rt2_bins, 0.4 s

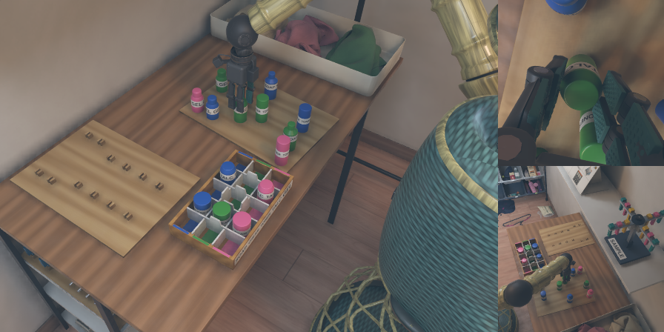R 735 -33 883, 0 0 -100, 16 -99 0, 40. Camera 58 753 1726, 42 -53 -74, -76 -65 3

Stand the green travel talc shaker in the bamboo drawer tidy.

0 127 128 140 128 128 128 171
